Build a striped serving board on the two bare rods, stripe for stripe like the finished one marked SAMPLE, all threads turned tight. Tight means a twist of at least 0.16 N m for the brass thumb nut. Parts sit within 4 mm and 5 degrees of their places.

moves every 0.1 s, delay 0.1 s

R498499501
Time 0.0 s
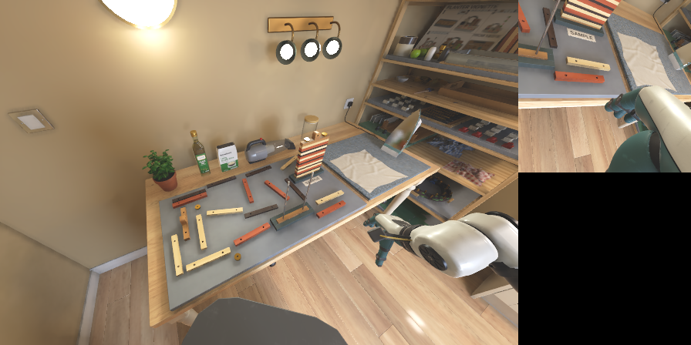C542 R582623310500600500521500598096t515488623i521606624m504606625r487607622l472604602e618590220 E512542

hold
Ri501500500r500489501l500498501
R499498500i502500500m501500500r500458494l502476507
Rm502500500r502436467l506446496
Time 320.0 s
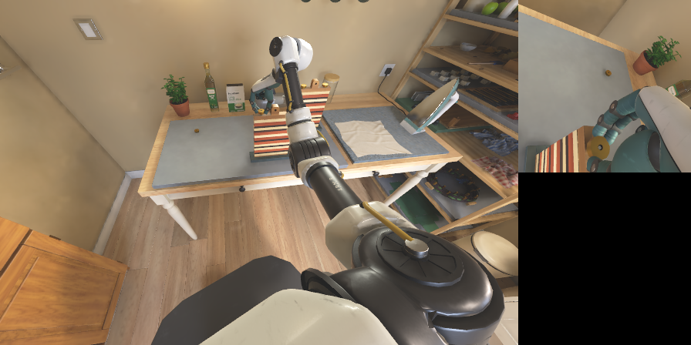C551 R503593407500600500407500537020t515529624i524563626m506563625r490541564l479539558e534583332 E471549

Rr500500497l501500498
Rl501500498
hold
Rt501509498i499493498r500501497l500500498
Rl500500498
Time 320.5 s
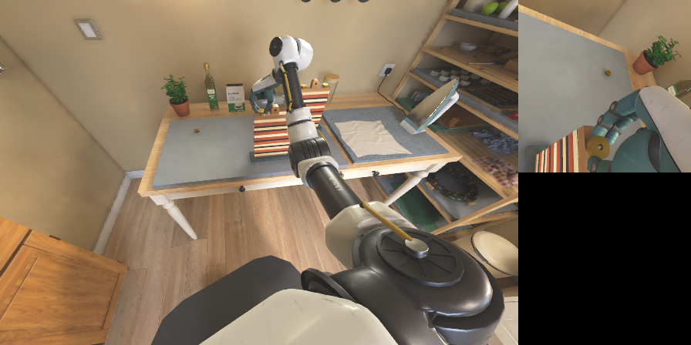C551 R503593407500600500407500537019t515529624i524563626m506563625r490541560l479540554e534583332 E471549

Rr500501497l500500498
R500498498500506500500r500501497l500501498
R501498498500523500500
R500498498500541500500t501510498
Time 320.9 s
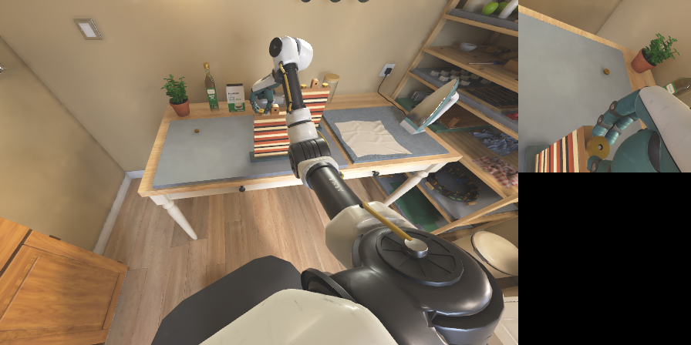C551 R503593407500600500412500547019t514529624i524563626m506563625r490542557l478540552e534585331 E471549

R500498498500554500500m500496499r500501499l500501499
R499498498500561500500t502511497i498492497
R499498498501563500500m500495498
R499498498501564499500
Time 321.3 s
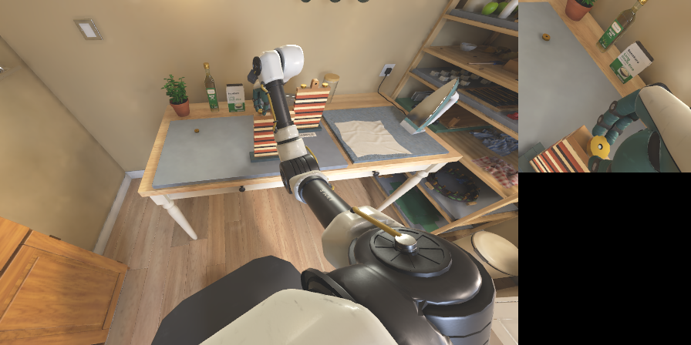C551 R503593407499600500469500595019t514529624i524563626m506563625r490543556l478541551e525595325 E471549

R500498498500565499500i499492498
R500498498500564499500
R499498498500555499500
R499498498500538499500t501508498i499495498m500498499
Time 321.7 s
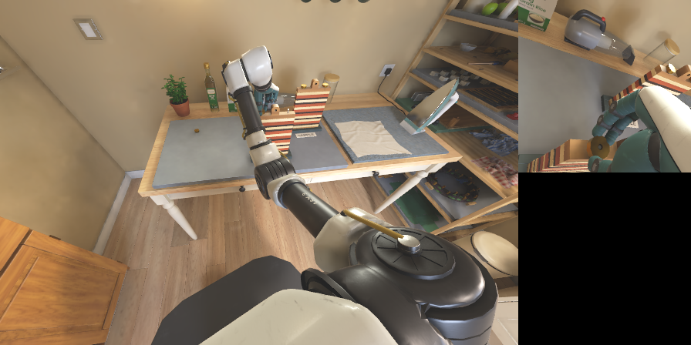C551 R504593407499600500548500588019t514529624i524563626m506562625r490543556l478541551e509591322 E471549

R499498498500505499500t501502500i500499500m500499500
R500498498500474499500t501499500i500502500m500501500
R501498498500450500500t501496500i500503500m500503500
R500498499500439500500t499495500i499504500m500505500
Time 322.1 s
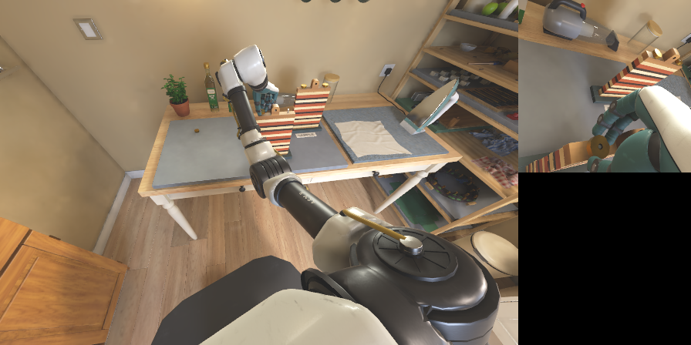C551 R504593407500600500530500595022t515527624i524566626m506564625r490543556l478541551e512593322 E471549

R499498499500435500500
R499498499500434500500t500498500i500502500
R499498499500433500500i500502500m500501500r500500503l500500503
R500497499500435501500t501501500m500501500r500499504l500499503
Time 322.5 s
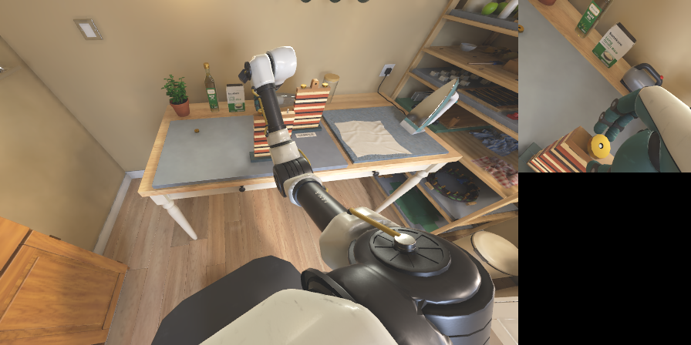C551 R503593407501600500447501585030t514524624i524569626m506568625r490543556l478541551e529593326 E471549

R500497499500446501500r500498507l501498506
R500496498500459501500t501506500i500493499m501495500r500498508l501498507
R499497498500475501500m501495500
R499497498500487501500t500505500m500495500
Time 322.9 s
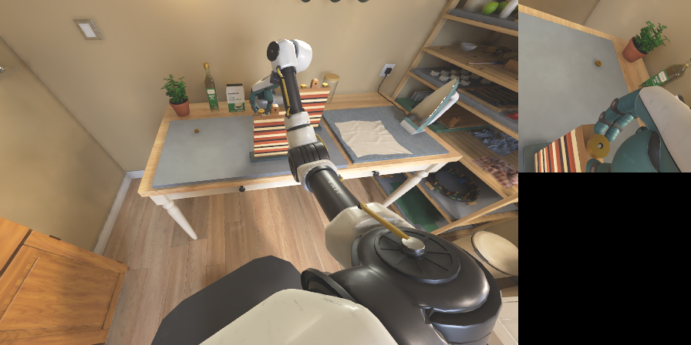C551 R503593407501600500409501542022t515528625i524565625m507565625r490540565l479539559e534584331 E471549

R500498498500502501500t499500500i500501500m500495500
R500498498500516500500t500503499i500499500m500499500
R500499498500536500500t501508498i499496499m500498499r500500498l500500498
R499499498500551500500t501511497i499494499m500497498r500500497
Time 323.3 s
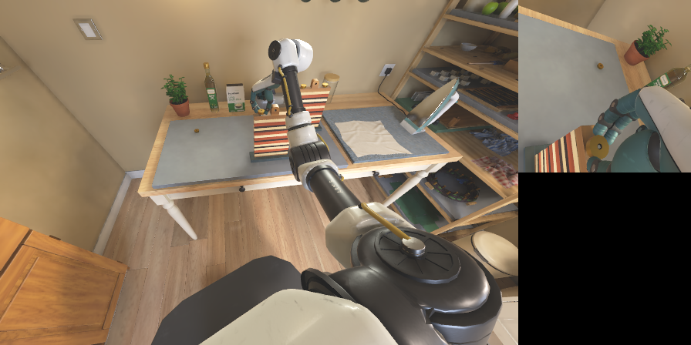C551 R504593407501600500418500557020t515529624i524565625m507564626r490540566l479539560e534588330 E471549

R499498498500560500500t502511497i499494498m499495497l501500497
R499498498500562500500r500500497l501501497
R498498498500562500500t503511497i499493498r500500497
R498498497501562500500m500495499l500500498
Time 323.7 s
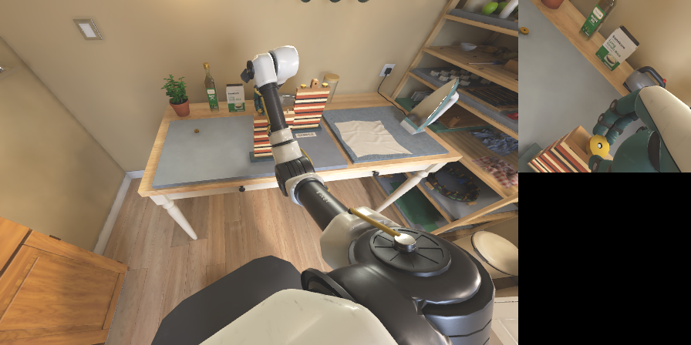C551 R504593407499600499484500599018t514530624i524564625m506563624r490540562l479540556e521595324 E471549

R498498497500562499500m500496499r500500497l500500498
R498498498500559499500
R498497498500546499500r500500497l500501498
R499497498500526499500t502508498i499495499
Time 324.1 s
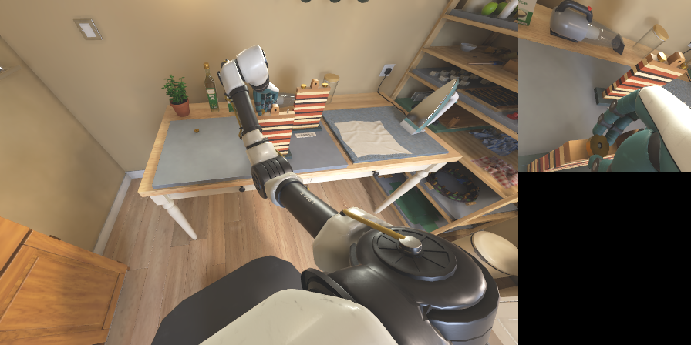C551 R504593407499600500556500583018t514530624i524564625m506563625r491540559l479540554e508590322 E471549

R500498498500496499500t501503500i500498500m500499500r500500501l501500500
R500498499500471499500t500499500i500501500m500501500l500499501
R500498499500450499500t500497500i500503500m500503500
R500498499500440500500t499496500i500504500m500504500
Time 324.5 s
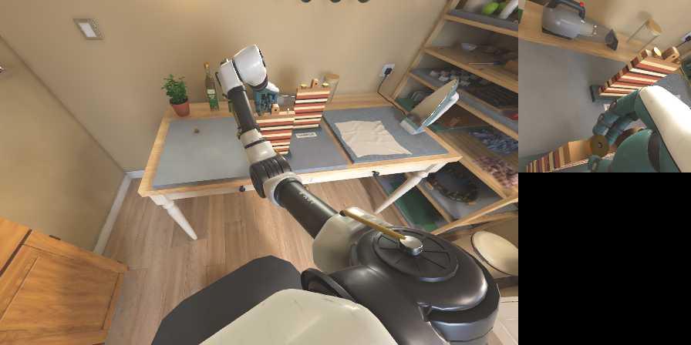C551 R504593407500600500532500595022t515528624i524566626m506564625r491540560l479540554e511593322 E471549

R500498499500435500500
R500498499500435500500i500501500m500502500
R499498499500434500500t500499500m500502500r500500502l500500502
R499498499500434501500t501499500l501499502
